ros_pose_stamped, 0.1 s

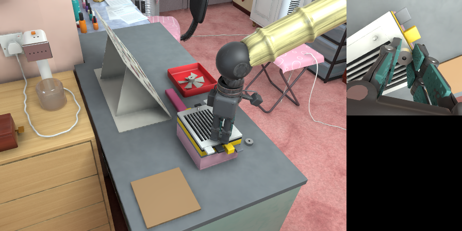R 653 -139 121, 1 0 -100, -40 92 0, 21. Base. Camera 331 394 705, 52 -55 -65, -71 -70 2
pose: {position: {x: 0.6532, y: -0.1388, z: 0.1211}, orientation: {x: -0.203, y: 0.979, z: 0.002, w: 0.004}}
gripper: {position: 0.0208}
base: {forward: 0.0000, left: 0.0000, turn_left: 0.000}

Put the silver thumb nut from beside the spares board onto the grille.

pose: {position: {x: 0.6533, y: -0.1392, z: 0.1209}, orientation: {x: 0.044, y: 0.999, z: 0.005, w: 0.002}}
gripper: {position: 0.0002}
base: {forward: 0.0000, left: 0.0000, turn_left: 0.001}
